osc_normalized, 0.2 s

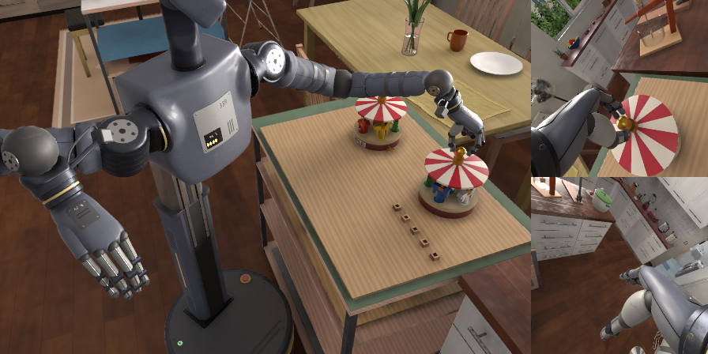R 304 -408 1329, 0 0 -100, 100 0 0, 96, tips 15 -12 123, 21 106 124, 4 106 125, -13 107 122, -28 104 102. L 552 541 1078, 0 1 -100, -94 -35 0, 28, tips 16 -25 125, 24 -68 125, 6 -68 125, -10 -41 62, -22 -39 56. Base. Camera 796 -569 1903, -51 54 -67, 76 65 -5

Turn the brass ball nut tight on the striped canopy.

[0.000, 0.000, 0.000, 0.000, 0.000, 0.000, -1.00, 0.000, 0.000, 0.000, 0.000, 0.000, 0.000, 0.000, 0.000, 0.000, 0.000, 0.000, 0.000, 0.000, 0.000, 0.000, -0.002, 0.002, -0.003, -0.002, -0.007, 0.645, 0.42, 0.000, 0.000, 0.000, 0.000, 0.000, 0.000, 0.000, 0.000, 0.000, 0.001, 0.001, 0.008, 0.000, 0.001, 0.007, 0.000, 0.000, 0.000]
